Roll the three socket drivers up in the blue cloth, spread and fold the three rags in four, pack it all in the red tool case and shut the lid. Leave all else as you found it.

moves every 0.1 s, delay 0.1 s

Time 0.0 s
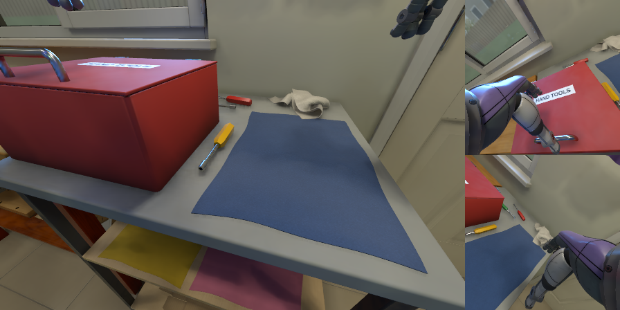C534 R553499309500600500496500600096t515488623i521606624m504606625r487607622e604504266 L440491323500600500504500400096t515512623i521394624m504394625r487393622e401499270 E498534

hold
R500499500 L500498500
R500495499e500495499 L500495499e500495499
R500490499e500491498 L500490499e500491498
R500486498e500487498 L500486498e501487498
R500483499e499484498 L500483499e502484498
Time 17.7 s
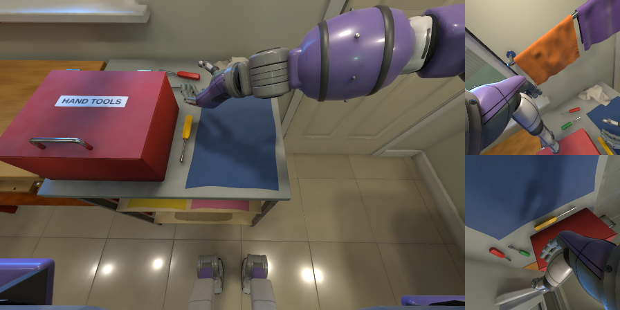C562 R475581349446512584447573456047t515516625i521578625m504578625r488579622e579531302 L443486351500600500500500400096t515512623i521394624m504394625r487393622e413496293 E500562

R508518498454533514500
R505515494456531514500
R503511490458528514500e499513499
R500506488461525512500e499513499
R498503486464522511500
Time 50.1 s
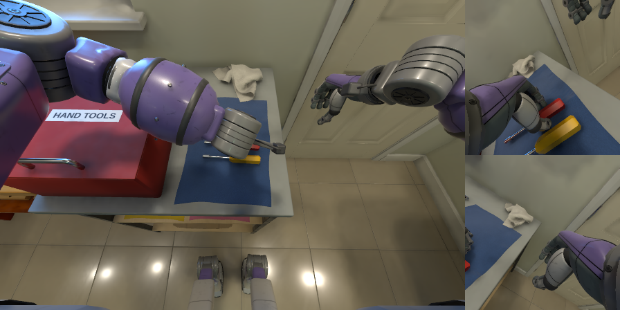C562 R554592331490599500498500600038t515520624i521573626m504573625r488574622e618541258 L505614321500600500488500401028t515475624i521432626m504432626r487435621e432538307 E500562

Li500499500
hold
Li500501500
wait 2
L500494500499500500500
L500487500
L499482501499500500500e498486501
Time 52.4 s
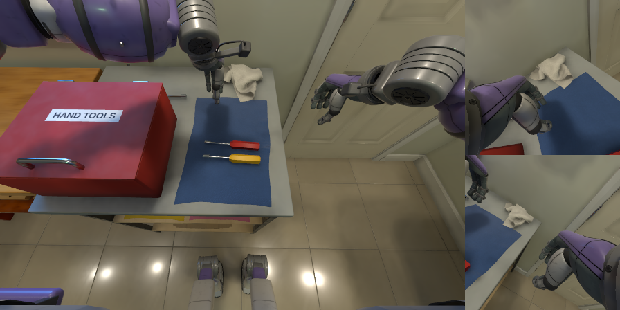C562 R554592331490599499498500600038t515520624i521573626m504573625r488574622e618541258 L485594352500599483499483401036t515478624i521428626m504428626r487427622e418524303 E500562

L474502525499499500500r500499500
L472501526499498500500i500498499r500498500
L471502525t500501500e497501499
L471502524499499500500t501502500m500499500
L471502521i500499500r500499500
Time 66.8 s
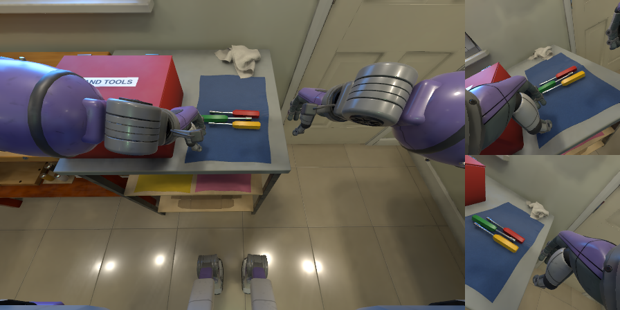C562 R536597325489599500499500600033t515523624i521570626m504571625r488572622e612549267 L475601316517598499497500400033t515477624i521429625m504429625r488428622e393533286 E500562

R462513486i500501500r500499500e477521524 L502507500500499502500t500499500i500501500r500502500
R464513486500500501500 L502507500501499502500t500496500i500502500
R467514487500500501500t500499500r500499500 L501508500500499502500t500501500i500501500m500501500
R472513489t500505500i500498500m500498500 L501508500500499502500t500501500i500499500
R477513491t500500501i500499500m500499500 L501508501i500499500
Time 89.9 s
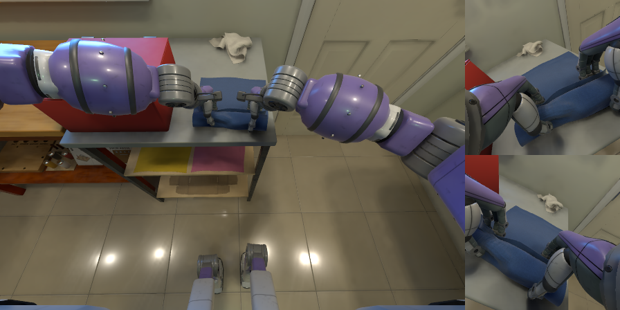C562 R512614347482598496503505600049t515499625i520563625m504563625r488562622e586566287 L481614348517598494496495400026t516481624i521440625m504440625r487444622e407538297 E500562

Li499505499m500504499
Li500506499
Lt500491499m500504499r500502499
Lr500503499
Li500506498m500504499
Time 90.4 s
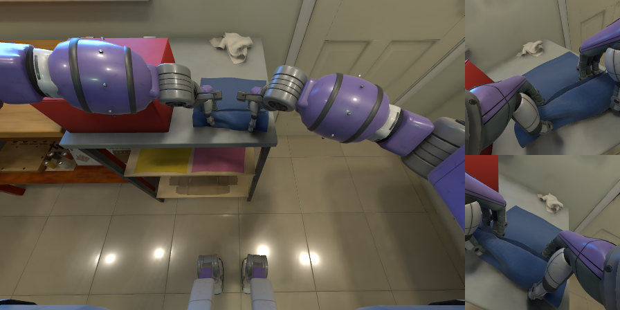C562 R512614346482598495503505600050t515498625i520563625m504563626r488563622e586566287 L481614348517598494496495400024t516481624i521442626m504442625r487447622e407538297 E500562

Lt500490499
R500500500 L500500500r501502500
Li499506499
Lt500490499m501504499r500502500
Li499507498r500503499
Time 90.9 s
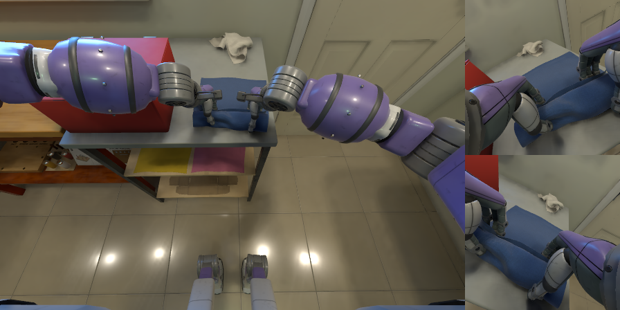C562 R512614346482598495503505600050t515498625i520563625m504563626r488563622e586566287 L481614348517598494496495400022t516480624i521442625m504444625r487448622e407538297 E500562

Lt500489498m500505499
Li500508498r500503499
Lm500504499r501502499
Rt500508501 Lt500488498
Lm501504499r501502499
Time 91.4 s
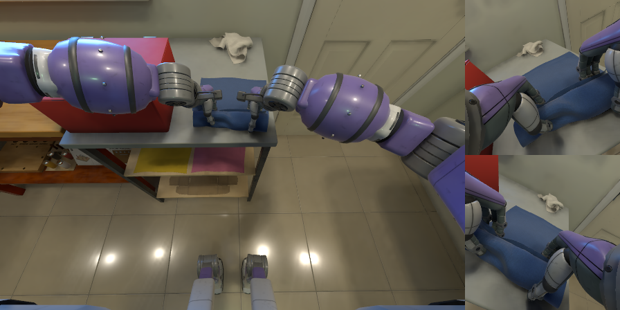C562 R512614346482598495503505600051t515497625i520563625m504563626r487563622e586566287 L481614348517598494496495400020t516480625i521444626m504446626r487450622e407538297 E500562

hold
Ri500501500m501499499r500500499 Lt500490499i500505499m500501499r500499500
Rt500507500i501511501m500510500r500511501 Lt499498500i500492501m499489501r499486502
Rt500505500i501523501m500521501r500519501 Lt499509500i500478500m500478500r498469502
Rt500503500i500526500m500525500r500523500 Lt499514500i499473500m500475500r500469500
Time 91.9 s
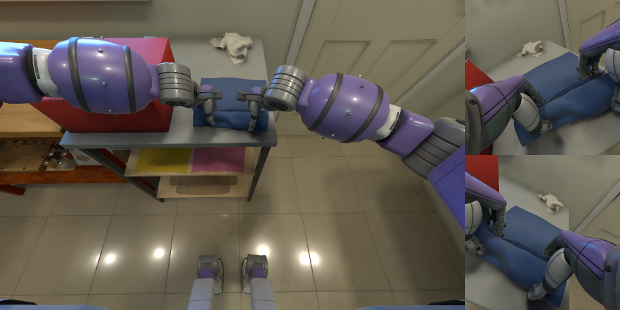C562 R512614346482598495503505600052t515499625i521566625m504566626r487566622e586566287 L481614348517598494496495400021t516479625i522442627m504444626r487446623e407538297 E500562

Rm500519499 Lt500515500i499481499r501481498
Rr500512499 Lt500510499i500488498m500486499r501491498
Lt500503500m500492499r500495499
Lr500496499
Lt500498500i500499500
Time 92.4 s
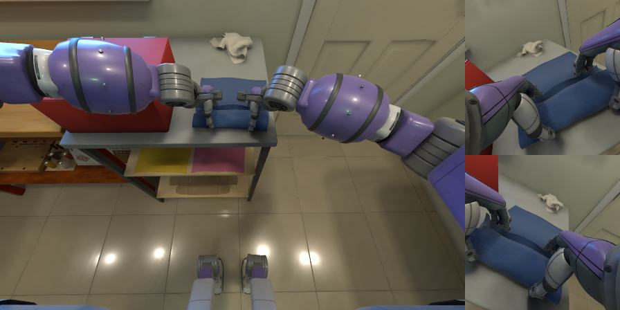C562 R512614346482598495503505600075t515502625i521592625m504592625r487592622e586566287 L481614348517598494496495400066t515495624i521414625m504414626r487415622e407538297 E500562

hold
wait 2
R500494500t500499500i500501500m500501500r500501500 L500494500t500501500i500499500m500499500r500499500
R500488500501500499500t500497500i500503500m500503500r500503500 L500488500501500500500t500503500i500497500m500498500r500498500
R501483499502500499500 L499483499502500501500m500497500r500497500
R500482498503500499500t500497500i500503500m500503500r500503500 L499484498502500501500m500498500
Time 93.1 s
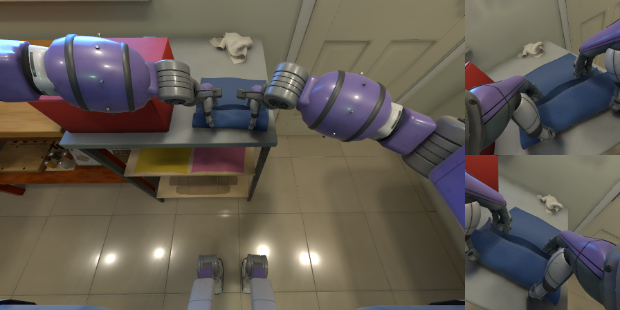C562 R512612346483598496503505600077t515500625i521593625m504593625r487594622e586565287 L481612348517598495496495400067t515494624i521412625m504412625r487412621e406537296 E500562

R501483499503500499500m500502500 L499484498503500501500t500503500i500497500m500497500r500497500
R500487498503500499500t500497500i500503500m500503500r500503500 L499487498504500501500i500498500
R501492496504500498500 L499492496504500501500t500505500i500496500m500496500r500496500
R501494493506499498500t500497500i500503500m500503500r500503500 L499495493505500501500t500502500i500498500m500498500r500498500
R502496490507498498500i500502500m500503500 L499496488507501501500t500505500i500495500m500495500r500495500e495500496
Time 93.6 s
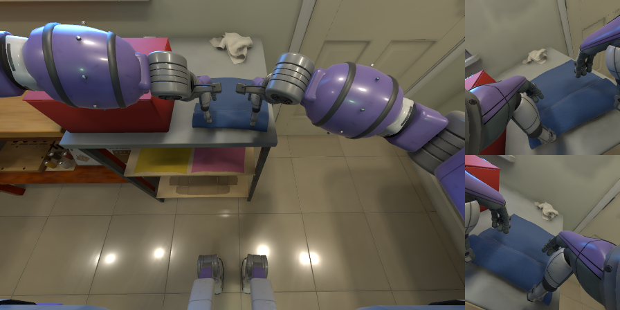C562 R512604345485599502504499600087t515496625i521598625m504597625r487598622e587564287 L480605347515599501496501400075t515498624i521408625m504408625r487408621e404534295 E500562

R502497487508498498500t500497500i500503500m500504500r500503500 L498497485509502502500t500502500i500498500m500497500r500498500
R503498484510498497500r500503500 L497497482510502502500t500506500i500494500m500494500r500494500
R503498481511497497500t500497499i500503500m500503500r500503500 L497499479511502502500t500502500i500498500m500498500r500498500
R503498480511497498500t500497499m500503500r500503500e511503489 L498498479511502502500t500506500i500494500m500494500r500494500
R503498480511497498500 L498498479511502501500t500503500i500498500m500497500r500497500
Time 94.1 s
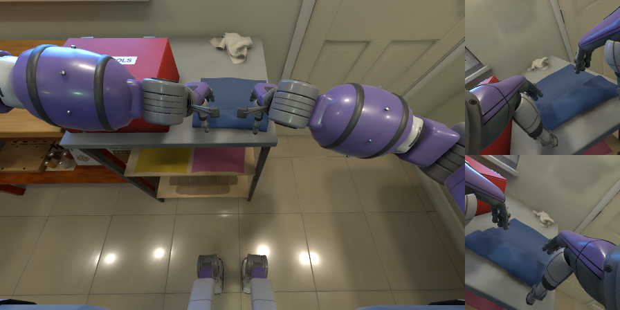C562 R513603339489598517499483598095t515492624i521602625m504602625r487602622e592565283 L479603339513598516493517402088t515505624i521401625m504402625r487401621e400537292 E500562

R503499481510498498500t500497499i500502499m500503500r500503499 L498499480510502501500t500506499i500495499m500494500r500494500e495509494
R503499483509498498500t500499500i500501500m500501500r500501499 L498500480510502501500t500502500i500498500m500498500r500497500e496508495
R503500485508498499500t501498500i500502499m500502500r500502500 L499500483508502501500t501504499i500496499m500496500r500496500
R502501489506498499500 L499501487506501501500
R501501493 L499500493
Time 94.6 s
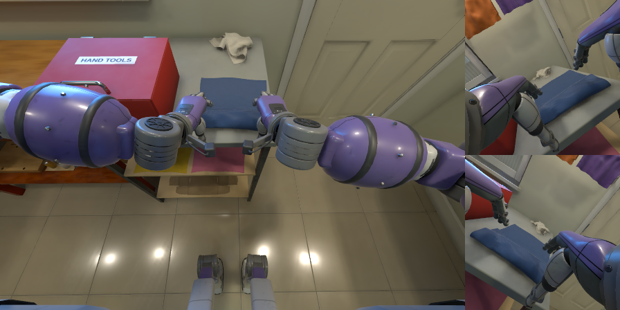C562 R515602330490594534494465594096t515489623i521605625m504605625r487606621e596567277 L478602330512594533490535407096t515510624i521396625m504396625r487395622e398541289 E500562

R500500498501500500500i500501500
L499500500500500500500
hold
hold
Li500499500
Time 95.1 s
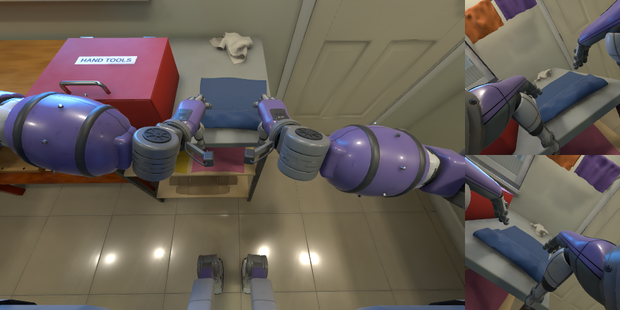C562 R515602328490593537494463593096t515488623i521606624m504606625r487607622e597568275 L478602328511592536489537408096t515513623i521395624m504394625r487394622e397543288 E500562

Lt517489503i500493497m500496500r500499500
Lt546463498i502480490m500483497r500492498
Lt559433480i504470481m501470490r498479491
Lt539413460i505467474m501462481r497474486
Lt499418454i504480482m501474484r496473481
Lm500487489
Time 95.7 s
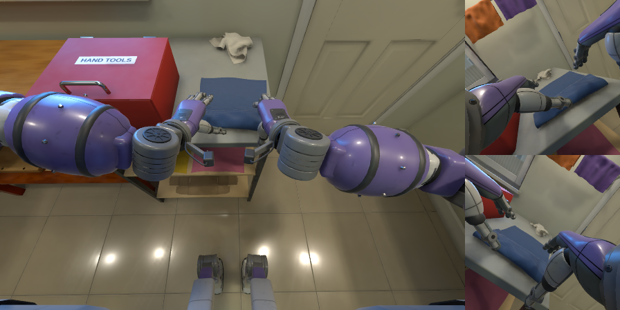C562 R515602329490593537494463593096t515488623i521606624m504606625r487607622e597568275 L478602328511593536489537408070t578451607i525368609m504364616r485374614e397543288 E500562

Lt480476486i501496495m500493493r498490491
Lt489492496m500495495r499496495
Lt494496498r500498497
Rt516509502i501507497m500503500r500501500
Rt547539497i502520490m501516497r500508497 Lt498499500
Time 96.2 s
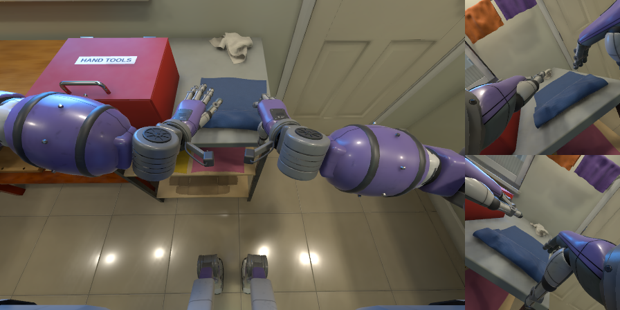C562 R515602329490593537494463593096t515488623i521606624m504606625r487607622e597568275 L478602328511593536489537408029t557397575i527359600m504347602r482356598e397543288 E500562

Rt559569479i504529482m501530490r498516494 Lt499500500
Rt538588459i505531476m501538481r496529483
Rt500580455m500526484r496526482
Rt482551469m500513490r497519484
Rm500507494r499510491
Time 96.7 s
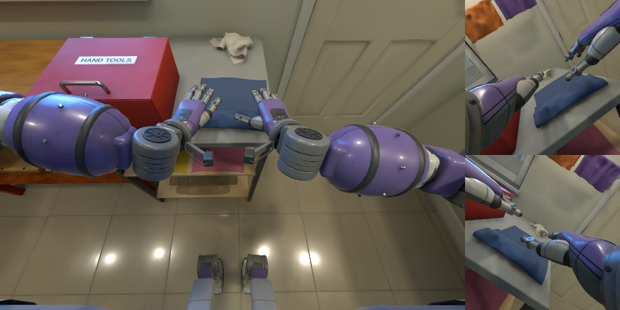C562 R515602329490593537494463593048t578579588i526639602m504646609r484634607e597568275 L478602328511593536489537408028t555396574i527359600m504347602r483355597e397543288 E500562

Rt488508497i500503496r499505495
R500501500t493504499m500504496r500502498 L501501501
R497508503502500501500t496502499 L502508502501500499500
R494516505503501501500 L502517502502501498500
R492522507503501502500 L502523503503501498500i500497496
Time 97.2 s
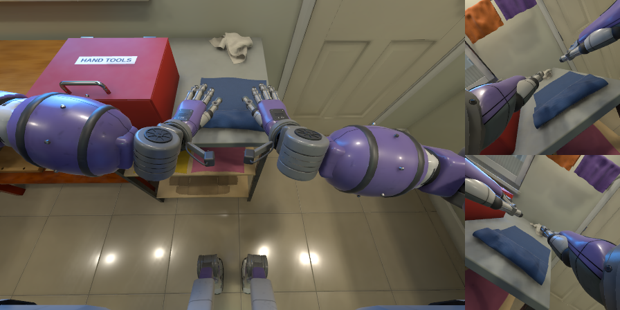C562 R515603329490592538494462592028t556604574i526641600m504653602r482645598e596569275 L478603328512592537489538408028t555396574i527359600m504347602r483355597e398544289 E500562

R491525508503501502500 L503526504504501498500e506517499
R492526508504501502500 L504526504504501498500e507516500
R492524507504501502500 L503525503503501497500e506516499
R494522505 L502523502502501498500e505515499
R496519503501501501500 L501520502502500499500e505512499
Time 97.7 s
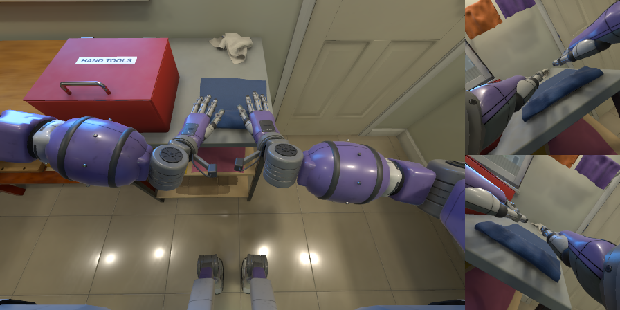C562 R511615333488589543497456590028t556604574i526641601m504654602r482645598e591576273 L480616330516589542489544411028t555396574i526359600m504347602r483355597e400552288 E500562

R498516502501501501500 L501516501e505509499
R499514501 L500514500e504507499
R500512500 L500512500
R500510500 L500511500
R500510499 L500510500
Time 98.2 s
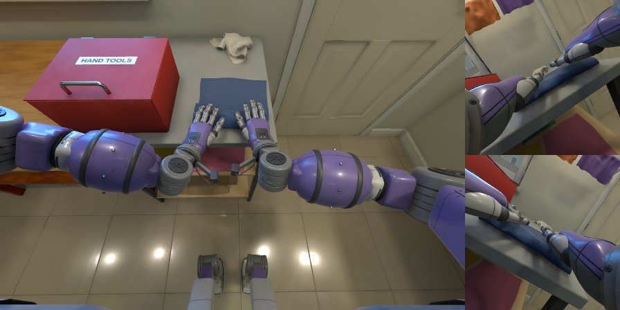C562 R509624334487589545498455589028t556604574i526641601m504654602r482645598e589580272 L480624331517589543490545411028t555396574i526359600m504347602r483355597e403557287 E500562

R500509500 L500508500
R501506500e500500502 L500506500
R500504500 L500504500
Ri501503496 Li500497496
R500501500i501503496
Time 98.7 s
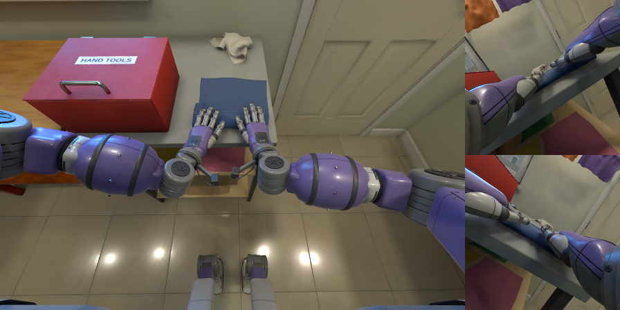C562 R510627334487588545498455589029t556604574i526641600m504654602r482645598e588580272 L480628331517588544490546412029t555396574i527357598m504347602r483355597e403560287 E500562

Ri501503495
Ri501502497 L500501500i501498496r500500501
Ri500502496 Li501498496
Ri500502496 Li501498495
Ri500502495 Li500498495r500502502
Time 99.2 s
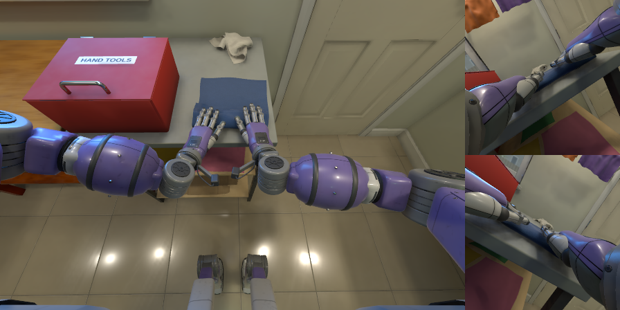C562 R510627334487589545498455589029t555604574i527642599m504654602r482645598e588580272 L480628331517588544490546412030t555396574i527356597m504347602r483353596e404560287 E500562

Ri501504492 Li500497493
R500503500i500502496 L500502500i500498496r499503503
R500505501i500500501 L500503501i500500499
R500505504i500500502 L501503505i500502504
R500503509i500498503 L501503509r500504504
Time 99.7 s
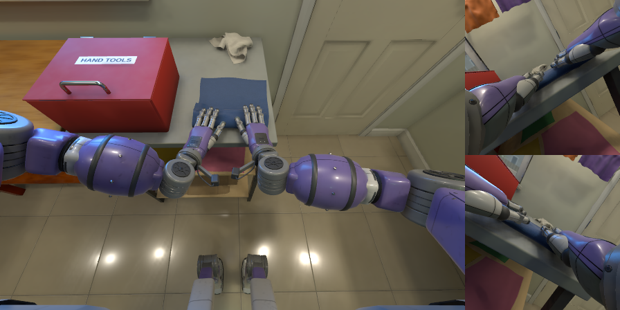C562 R510628334487589545498455589030t555604574i527645594m504654602r482646595e588581272 L480628331516588544489546412031t555396574i527354593m504347602r482353595e404560287 E500562

R500502512i500498502 L501503511i500502503r500504505e504496505
R500502513r500497503 L501503512r500504505
R500502513r500497503 L502503513r500504505
R500502512r500497503 L501503512
R499503512 L501503512r500505506
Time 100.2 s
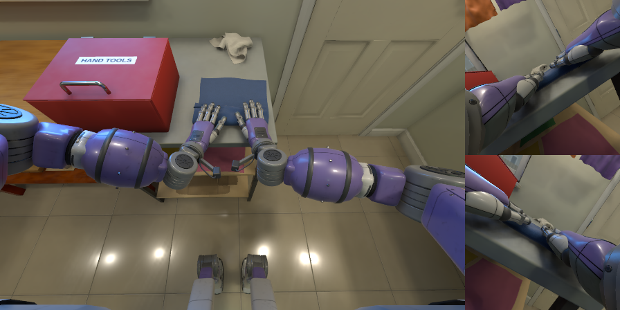C562 R510629341487588545499454589029t555604573i527643597m504654602r482645597e586580273 L481629337516588544489546412030t555396574i527356597m504347602r482354596e406559289 E500562

R500503512t500499502r500499502 L502503512
R500503512r500501500 L502503512
R500504513 L501504512
R500505513e495497508 L501504512
R499505512r500499501 L501504512r501505505
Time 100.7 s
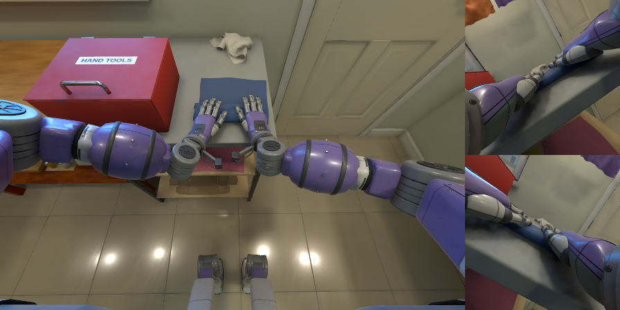C562 R509629347487588545499454589029t555605574i527643597m504654602r482646597e585580276 L481630343516588544489546412030t555396574i527356597m504347602r482355597e407559290 E500562

R500505512r500499500 L501504512e505497505
R500506512t502498502r500499500 L501504512r501504504e505497505
R500506512 L502504512e505498504
R500506512t502498503 L502504512r501501502e505500503
R500507512 L501505513r501501501e505500503
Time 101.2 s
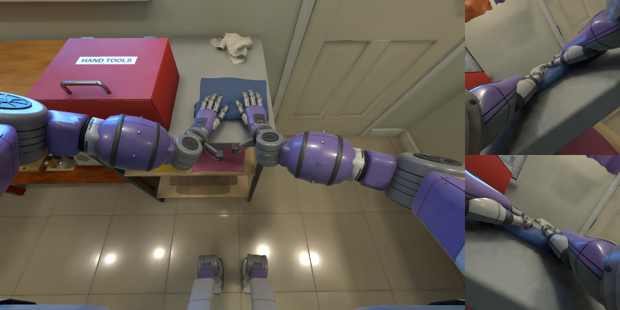C562 R509629353486588545499454589029t555605573i527643597m504654602r482644597e583579279 L482630349516588544489546412030t556396574i527356597m504347602r482357600e410558293 E500562

R500508513t501498503r500501500 L501505513r500501501e505500503
R501510513t501498503 L501506513e505500503
R501510513 L501506513r500500501e505500503
R501511508t500499502 L500506509t499500502
R501512503 L500506505498500500500r500500501
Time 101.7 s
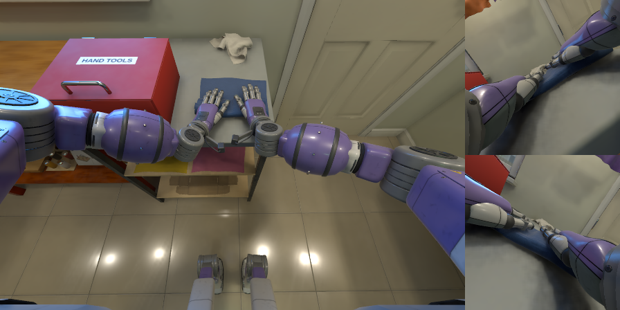C562 R509629360486588545499454589030t556603576i527643597m504654602r482645597e581577282 L483630356517588545490547412029t556396573i527356597m504347602r483356598e412558295 E500562

hold
Rt501499501 L499507501t497500503r500501501
Lt496500503r500502502
Rt501499500
Lt494499502r500502501
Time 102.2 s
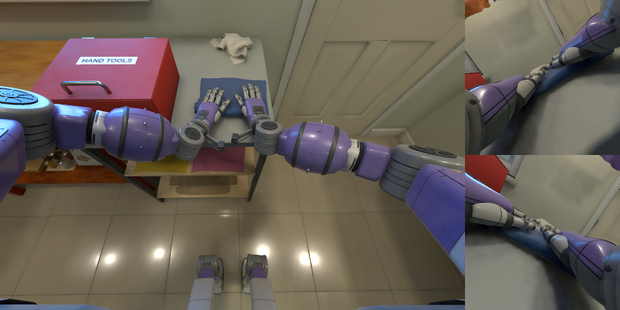C562 R509629360486588545499455589030t556603576i527643597m504654602r482645597e580577283 L483630356517588545489547412030t558397574i527356597m504347602r483356599e412557295 E500562

Rt502499500 Lr500502501
Lt496500502r500502500
hold
Lr500499497
Rt501500500 Lt498501503r499496494
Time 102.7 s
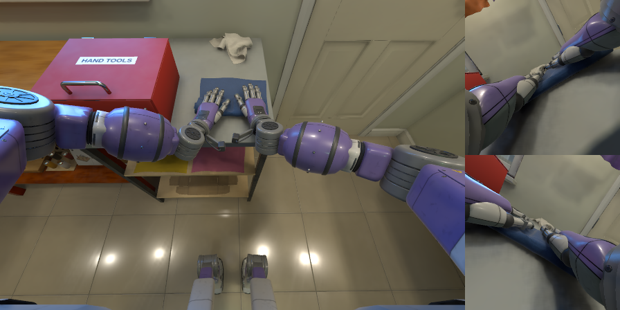C562 R509629360486588544499455589030t556603575i527643597m504654602r482645597e581577282 L483630356517588544489546412029t555396574i527356597m504347602r483359600e412557295 E500562

Lr500498496
Lr500499498
R500508499 L498504501r500501501
R500503499 L498499501i499501501r500500502
R500497500 L498494501
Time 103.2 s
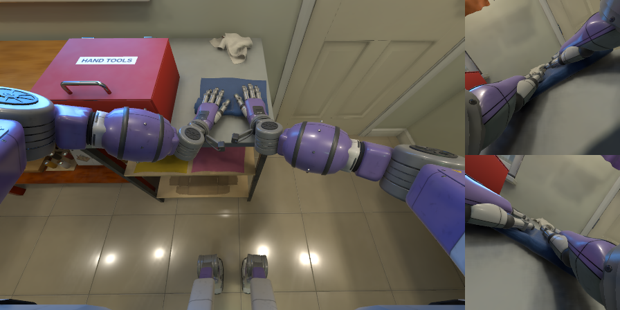C562 R509629360486589544499455589030t557604574i527643597m504654602r482645597e581577282 L483630356518588544489546412030t556396574i527356596m504347602r482356596e412558295 E500562

R500491501t499500501 L499489502r500501503
R500486501 L499486501r500499500
R500486500t499501500 L500487500t501499498i501500499
R501489497t501500499 L500489497t502499498r500499499e497491502
R501492492 L499492493
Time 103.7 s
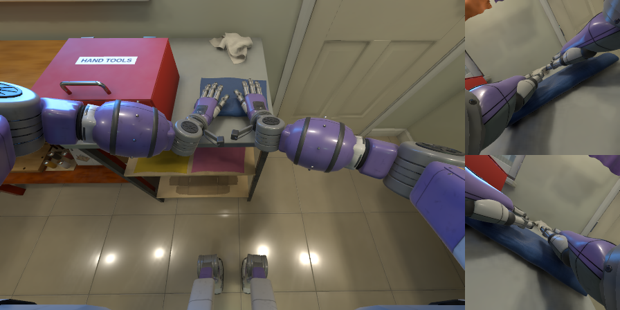C562 R509623359487589545498455589030t556603575i527643597m504654602r482645597e582576282 L483624356517589543490545411029t554396576i527357597m504347602r482355597e410554294 E500562

R501494486 L497493486
R501495479t499501500e509499494 L495494479t501500500
R501497476e509499493 L495495476
R501498477e508501493 L496497477
R501500483t501500500 L497499483t497499500
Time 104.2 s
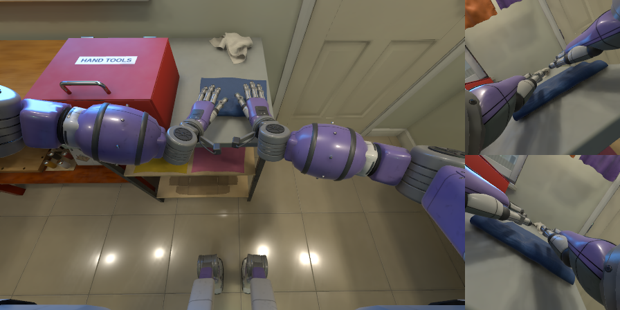C562 R510620350487588545498455589029t556604574i527643597m504654602r482645597e586575280 L481620347517589543490545411030t557397575i527357596m504347602r482355597e406552292 E500562

R501501491t499500500
Rt499500500
Rt500500501 Lt500500499
Rt499500500 L501500500t502500500
Rt499501500
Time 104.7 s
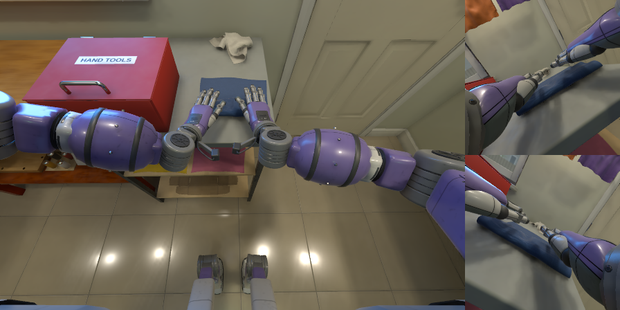C562 R510620347487589545498455589030t556604574i527643597m504654602r482645597e587575278 L480620343517589543490545411029t554396574i527357596m504347602r482355597e404552291 E500562

R500501500 L500501500
R500507500 L500507500
R500514501 L500514500
R500517501 L500516500e505508500
R500515501 L500515500e505506501
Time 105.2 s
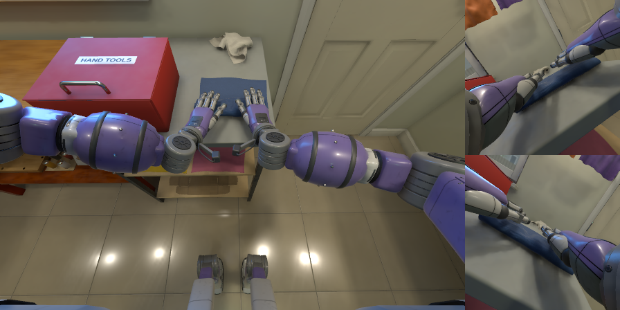C562 R510623347487589545498455589029t555604574i527643597m504654602r482645597e587576278 L481623343517589543490545411029t556396574i527357596m504347602r482355597e405554291 E500562

R500512501 L500511500
R500508501 L500509499
R500505501 L500505500
L500503500
R500502504 L500502504
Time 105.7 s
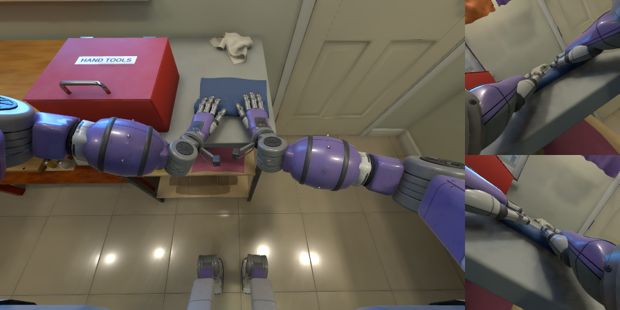C562 R510628348488588545498455589029t555604574i527643597m504654602r482647596e585578277 L481628343517589543489545411029t556396574i527357596m504347602r482355597e406557291 E500562

R500502509 L501502509
R500502512r500498502 L501502512r500501501
R500502512r500497502 L501502512
R500502512r500497503e496496507 L501502512
R500502512r500497502 L502501512r500501501
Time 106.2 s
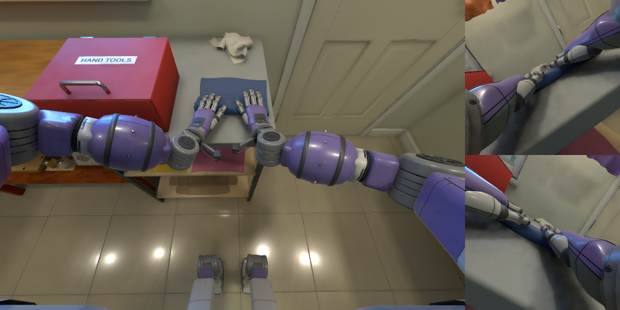C562 R510628352487589545498455589029t555604574i527643597m504654602r482645597e584578278 L481629348517589543490545411029t556396574i527357596m504347602r482355597e408557291 E500562

R500502512 L502501513
R500502512t500499501r500499501 L501502513e506497505
R500502513t500499502r500500501 L501501512
R500502513 L501501512
R500503512r500502499 L502501512
